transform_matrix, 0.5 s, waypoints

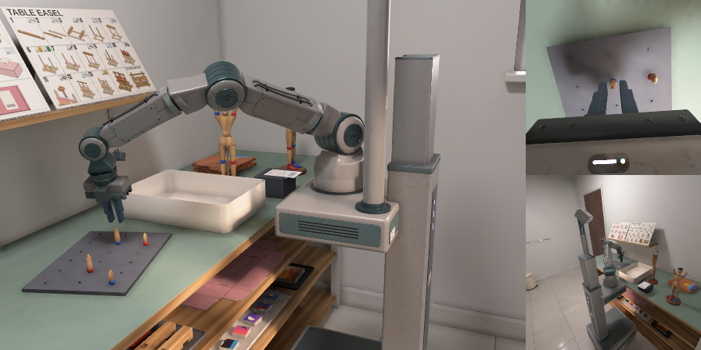R 572 372 89, 6 -24 -97, -97 -25 1, 18. Base. Camera -361 1367 564, 42 -86 -27, -90 -43 -3
matrix: 0.244 -0.968 0.056 0.572 -0.938 -0.250 -0.241 0.372 0.247 0.007 -0.969 0.089; gripper: 0.018
base: 0.000 0.000 0.000

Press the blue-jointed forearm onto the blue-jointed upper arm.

matrix: 0.244 -0.968 0.060 0.574 -0.939 -0.252 -0.236 0.374 0.244 0.002 -0.970 0.076
